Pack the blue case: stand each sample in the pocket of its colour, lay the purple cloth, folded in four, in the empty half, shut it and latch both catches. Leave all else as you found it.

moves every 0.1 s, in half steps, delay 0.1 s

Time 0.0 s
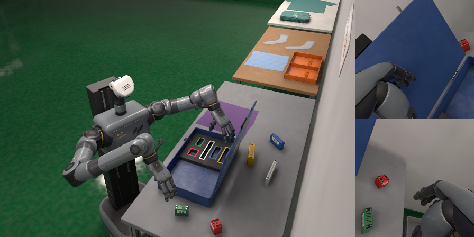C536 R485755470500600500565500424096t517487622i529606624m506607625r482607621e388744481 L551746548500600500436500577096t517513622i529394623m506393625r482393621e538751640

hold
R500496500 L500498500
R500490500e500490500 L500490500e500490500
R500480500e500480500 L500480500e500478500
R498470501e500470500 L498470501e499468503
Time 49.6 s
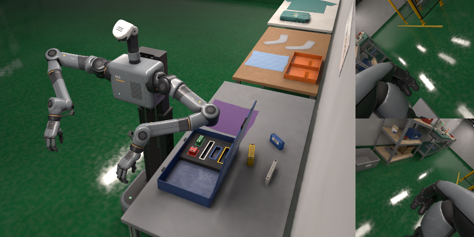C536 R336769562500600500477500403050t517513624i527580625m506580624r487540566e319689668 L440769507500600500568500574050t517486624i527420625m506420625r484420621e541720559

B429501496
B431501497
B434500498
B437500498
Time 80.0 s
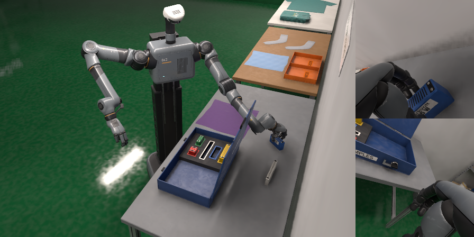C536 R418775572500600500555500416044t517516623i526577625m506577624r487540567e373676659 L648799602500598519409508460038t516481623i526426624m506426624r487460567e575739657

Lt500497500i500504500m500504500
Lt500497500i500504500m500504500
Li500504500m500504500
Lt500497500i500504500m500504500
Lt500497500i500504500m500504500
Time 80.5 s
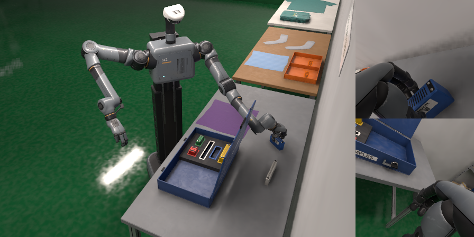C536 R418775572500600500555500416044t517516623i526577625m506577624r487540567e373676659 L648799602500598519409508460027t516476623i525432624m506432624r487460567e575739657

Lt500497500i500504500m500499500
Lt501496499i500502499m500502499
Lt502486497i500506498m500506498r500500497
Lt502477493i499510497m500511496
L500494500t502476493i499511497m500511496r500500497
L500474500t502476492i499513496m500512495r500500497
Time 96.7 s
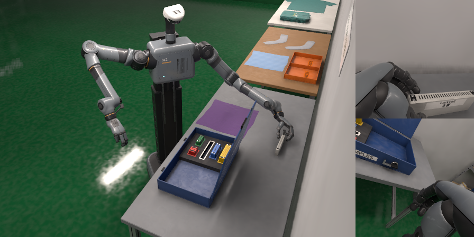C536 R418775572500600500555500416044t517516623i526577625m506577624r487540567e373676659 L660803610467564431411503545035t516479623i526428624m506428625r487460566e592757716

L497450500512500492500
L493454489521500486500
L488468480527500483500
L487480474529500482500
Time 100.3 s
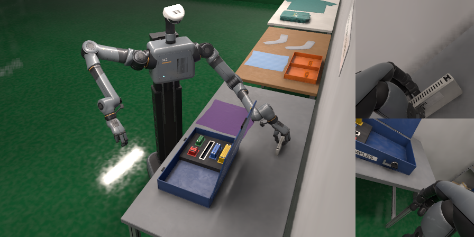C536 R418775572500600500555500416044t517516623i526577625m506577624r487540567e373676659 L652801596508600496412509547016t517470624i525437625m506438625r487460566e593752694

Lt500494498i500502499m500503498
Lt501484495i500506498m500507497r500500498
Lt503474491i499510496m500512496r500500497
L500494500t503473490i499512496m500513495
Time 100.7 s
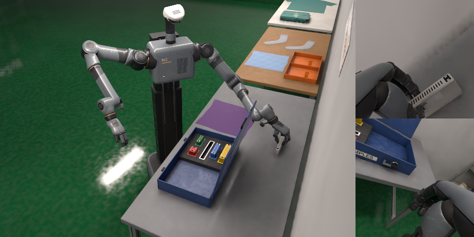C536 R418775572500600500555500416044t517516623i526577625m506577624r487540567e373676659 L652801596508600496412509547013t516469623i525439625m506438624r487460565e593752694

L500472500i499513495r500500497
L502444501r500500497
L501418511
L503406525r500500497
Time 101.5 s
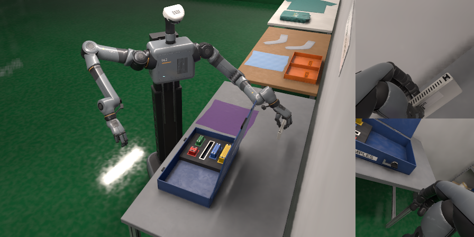C536 R418775572500600500555500416044t517516623i526577625m506577624r487540567e373676659 L654778610508600495412509546012t516468623i525439624m506439625r487460559e599749705

L518492612
L510492610r500499499
L486490604
L459490590500498500500
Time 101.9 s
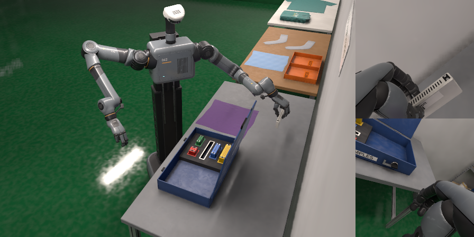C536 R418775572500600500555500416044t517516623i526577625m506577624r487540567e373676659 L656776634508600495412509546012t516468623i525439624m506439625r487458557e598749727

L427494550
L404496505502498501500e480512522
L396500471e492514491
L397502453e496518469
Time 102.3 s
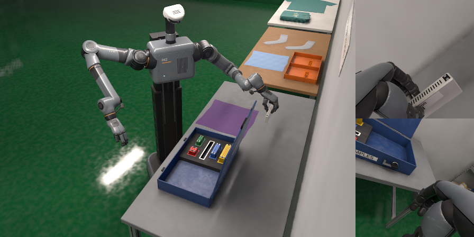C536 R418775573500600500555500416044t517516623i526577625m506577624r487540567e373676659 L643774642508600495411510545012t516468623i525439624m506439625r487458557e591751740

L399502447502498501500e498520455
L401500447e497522446
L401500447e496522441
L400500446e493522435
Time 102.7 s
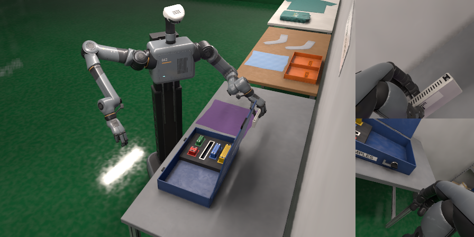C536 R418775572500600500555500416044t517516623i526577625m506577624r487540567e373676659 L618775629508600496411509544012t516468623i525439624m506439625r487458557e591755731

L403500446e488522432
L403500446e482522427
L401500447e477520423
L401500447e473518422
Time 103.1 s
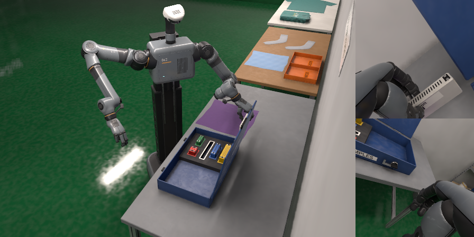C536 R418775572500600500555500416044t517516623i526577625m506577624r487540567e373676659 L597775618508600496411509544012t516468623i525439624m506439625r487458557e588760716

L401500447499498502500e467516420
L403500446t504475490r500499499e461512420
L403500446e457508420
L401500447e451504423
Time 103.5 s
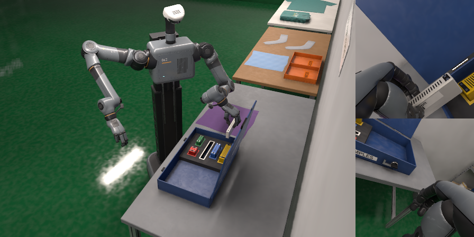C536 R418775572500600500555500416044t517516623i526577625m506577624r487540567e373676659 L578775607508600496410509543012t516468623i525439624m506439625r486458557e581763699

L403500448e447500425
L404500447e445494428
L404502447e442490431
L409508448
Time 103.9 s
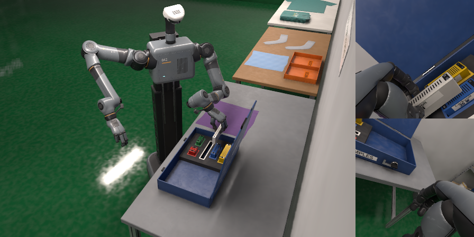C536 R418775572500600500555500416044t517516623i526577625m506577624r487540567e373676659 L555775594508600496410509543012t517468623i525439624m506439625r486457556e570763682

L431530458
L457548471
L479556481
L496550489
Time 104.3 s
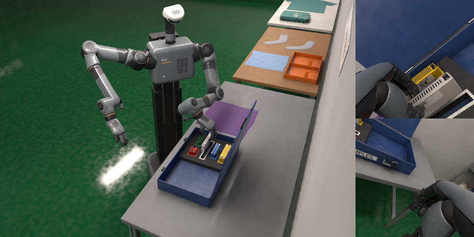C536 R418775572500600500555500416044t517516623i526577625m506577624r487540567e373676659 L541783585508600497410509544012t517468623i525439624m506439625r486457556e560762673

L501532496
hold
hold
hold
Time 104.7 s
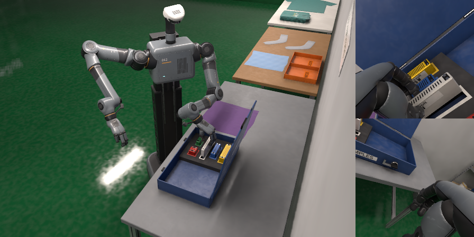C536 R418775572500600500555500416044t517516623i526577625m506577624r487540567e373676659 L541789584508600496410508544012t517468623i525439624m506439625r486457556e558762674

hold
L502500501500498500500
hold
L497502500502502497500
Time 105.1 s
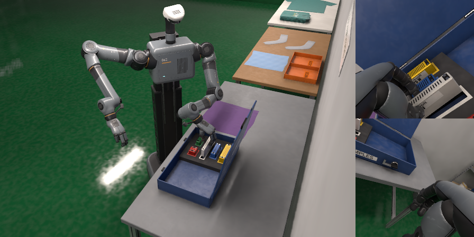C536 R418775572500600500555500416044t517516623i526577625m506577624r487540567e373676659 L541789584508600496410508543012t517468623i525439624m506439625r486457556e558763674

L497502500
L497502500502502497500
L500502500
hold
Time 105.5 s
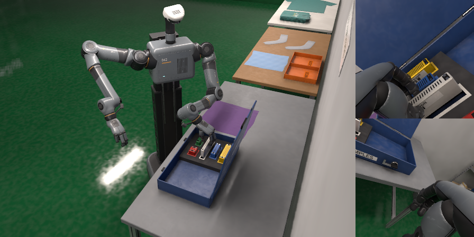C536 R418775572500600500555500416044t517516623i526577625m506577624r487540567e373676659 L541789584510600498411510544012t517468623i525439624m506439625r486457556e558762673

L500502500
L499508502
L499514502
L500514500
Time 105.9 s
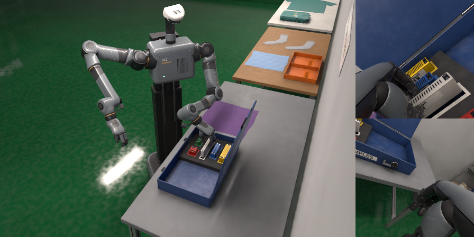C536 R418775572500600500555500416044t517516623i526577625m506577624r487540567e373676659 L540791584510600498411510544012t517468623i525439624m506439625r486457556e558762673

L502516501
L502522501e504500501
L500526500
L500526500
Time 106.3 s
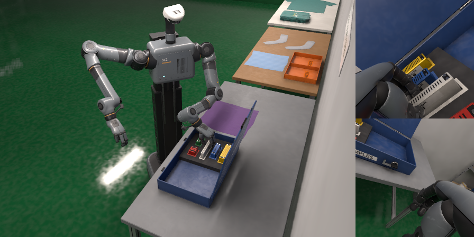C536 R418775572500600500555500416044t517516623i526577625m506577624r487540567e373676659 L541795584510599498411510545012t517468623i525439624m506439625r486457556e558763674

L500522500
L500510500
hold
hold
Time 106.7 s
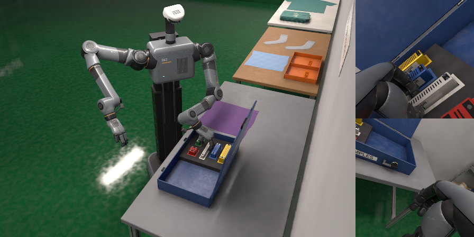C536 R418775572500600500555500416044t517516623i526577625m506577624r487540567e373676659 L541799584510599498411510544012t517468623i525439624m506439625r486457556e558763675

Rt500497500i500503500m500503500 Lt503481494i499510497m500510496
Rt500496500i500504500m500504500 Lt501493498i500503499m500503499
Lt500501500i500499500m500499500
Lt500501500i500499500m500499500
Lt500502500i500498500m500498500
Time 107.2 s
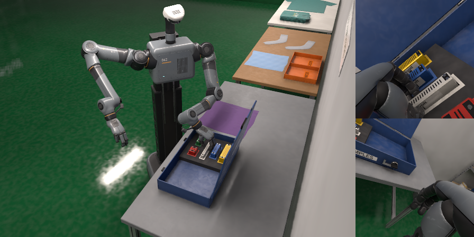C536 R418775572500600500555500416049t517514623i527580625m506580624r487540567e373676659 L541799584510600498411510544013t517468623i525438625m506438625r486457556e558763675

Lt500502500i500498500m500498500
Lt500505500i501494500m500494500r500501502
Lt500507500i501493500m500490500r500501505
Lt500505500m500490500r500501505
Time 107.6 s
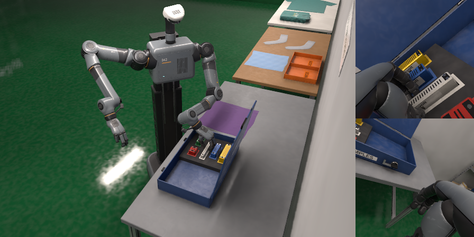C536 R418775572500600500555500416051t517513623i527581625m506581624r487540567e373676659 L540799584510599498411510545020t517472624i525435625m506436625r486457557e558763675

Lm500491500r500501505
L503502500500500500500m500494500r500501505
Lm500494500r500501505
L504498498
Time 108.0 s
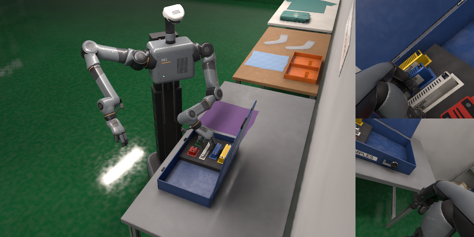C536 R418775572500600500555500416051t517513623i527581625m506581624r487540567e373676659 L540799584510599498411510544030t517477624i526429625m506430624r487459563e558763675

L504484498
L504464498m500495502
L504442498
R504500498 L504430501t500504500i500497500m500497501
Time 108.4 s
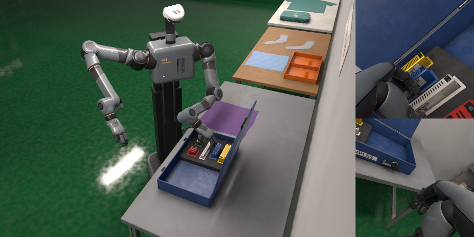C536 R418775572500600500555500416051t517513623i527581625m506581624r487540567e373676659 L540795584510599498411510544033t517477624i526429625m506426624r487459566e558763674

R520500488500502500500 L510428510502510501500t500509500i501491500m500495500
R542498472500506500500 L521436519502518501500t500510500i501490500m500495499e539494508
R568498462500508500500 L529462521502522501500
R586498459500510500500 L532486521503524502500
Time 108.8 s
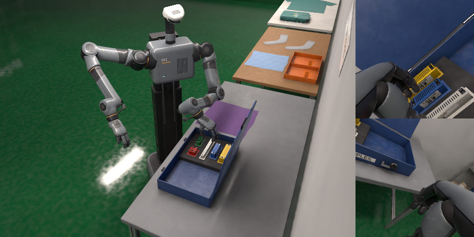C536 R422775569500600500553500415051t517513623i527581625m506581624r487540567e373678655 L543780586509600497414510550046t517484624i526422625m506421625r487459566e562761674

R584500465500510500500 L535494520505526504500
R576500476500510500500 L536494519503526502500
R576498489498508499500 L533494516503526502500
R581498498498508499500e522522453 L531494512503526502500
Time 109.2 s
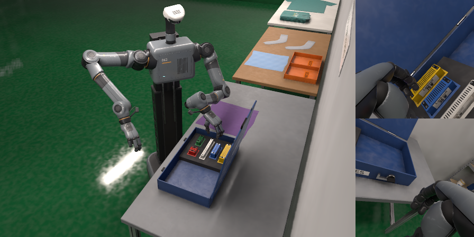C536 R440775562500600501547501412051t517513623i527581625m506581624r487540567e376685643 L550778590507600498425507566051t517487624i527419625m506419624r487459566e572762682

R581500508500508500500 L535494505502526504500
R577498513499508502500 L540494501502526504500
R577500523500508500500 L537492504502526504500
R578500531500508500500 L536494513503526502500e541484538
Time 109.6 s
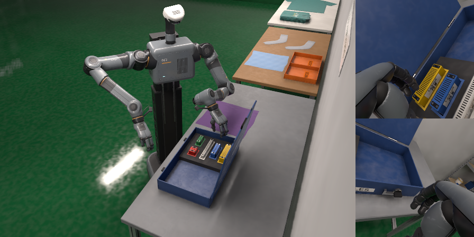C536 R457775563500600500541500409051t517513623i527581625m506581624r487540567e380690634 L557777592504600498440504580051t517487624i527419625m506419624r487459566e580761688

R579500548500510500500 L539494538503530502500
R578498557500510500500 L541492561502532504500
R564498554500508500500 L533494565502528504500
R547498540500506500500 L522494553500520503500
